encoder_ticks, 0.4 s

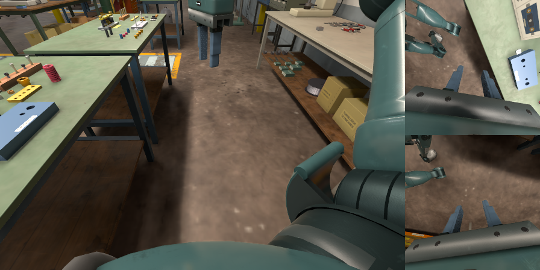R joints 135 47 -116 88 -61 101 -49, 460 -286 183, 0 0 -100, 100 -8 0, 44. L joints 136 35 -102 94 128 -103 -11, 400 150 231, 0 0 -100, 94 35 0, 40. Torso joints 249. Base. Head -32 43. Camera 100 -45 332, 62 -39 -68, -53 -85 0
3589,2584,730,3046,1354,3196,1487,44,3594,2447,887,3115,3507,878,1926,40,249,0,0,2048,1684,2538

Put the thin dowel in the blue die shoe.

3591,2585,730,3048,1353,3195,1489,44,3595,2448,887,3116,3507,877,1926,40,249,92,-26,2181,1684,2537
